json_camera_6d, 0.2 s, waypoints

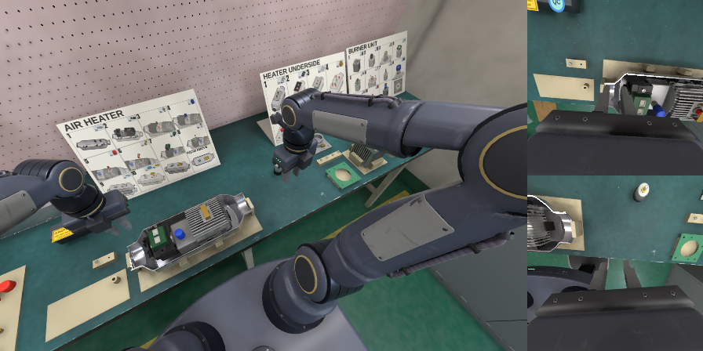R 79 -1 598, 0 60 80, 78 -50 37, 30. L -372 137 542, 0 59 81, 87 -40 29, 19. Base. Head -29 53. Camera 672, 0 -60 -80
{"right": {"position": [0.079, -0.001, 0.598], "rotation": [-0.623, -0.628, 0.466, 0.782, -0.500, 0.372], "gripper": 0.030}, "left": {"position": [-0.372, 0.137, 0.542], "rotation": [-0.492, -0.702, 0.515, 0.870, -0.397, 0.291], "gripper": 0.019}, "base": [0.000, 0.000, 0.000], "head": [-0.507, 0.930]}

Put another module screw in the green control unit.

{"right": {"position": [0.079, -0.001, 0.599], "rotation": [-0.623, -0.630, 0.464, 0.783, -0.498, 0.374], "gripper": 0.030}, "left": {"position": [-0.462, 0.181, 0.535], "rotation": [-0.487, -0.704, 0.517, 0.873, -0.393, 0.288], "gripper": 0.019}, "base": [0.000, -0.001, 0.000], "head": [-0.507, 0.930]}
